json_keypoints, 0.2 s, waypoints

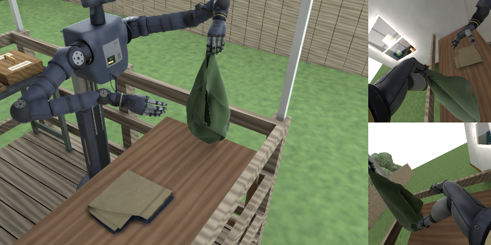R 477 -164 426, 33 86 -39, 95 -30 12, 96, tips 15 -12 123, 21 105 124, 3 106 125, -12 107 122, -28 103 103. L 607 96 592, 3 -15 -99, -29 95 -15, 0, tips 15 -57 118, 22 -61 127, 2 -57 126, -13 -51 121, -28 -53 110. Base. Camera 1187 -1194 1224, -39 71 -59, 87 49 2
{"right": {"points": [438.4, -266.7, 473.5, 422.6, -146.1, 419.0, 532.3, -181.1, 433.3], "thumb": [14.9, -12.2, 123.0], "index": [21.2, 105.5, 124.3], "middle": [3.5, 106.1, 125.5], "ring": [-12.4, 106.9, 121.7], "little": [-28.0, 103.0, 103.0]}, "left": {"points": [603.8, 114.0, 711.0, 604.3, 105.6, 590.9, 610.1, 86.7, 593.9], "thumb": [15.0, -56.5, 117.9], "index": [21.7, -60.7, 126.5], "middle": [2.4, -57.5, 125.9], "ring": [-12.6, -50.7, 121.5], "little": [-27.8, -53.4, 109.6]}, "base": [0.0, 0.0, 0.000]}

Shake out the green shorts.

{"right": {"points": [434.8, -267.4, 469.7, 422.5, -144.3, 420.0, 531.1, -183.5, 431.5], "thumb": [15.0, -12.3, 123.2], "index": [21.2, 105.7, 124.2], "middle": [3.5, 106.3, 125.5], "ring": [-12.3, 106.9, 121.7], "little": [-28.3, 105.0, 102.5]}, "left": {"points": [602.7, 111.8, 711.9, 603.5, 104.4, 591.8, 608.4, 85.2, 594.6], "thumb": [20.5, -79.3, 102.1], "index": [19.7, -33.1, 113.7], "middle": [4.6, -44.4, 119.1]}, "base": [0.0, 0.0, -0.001]}
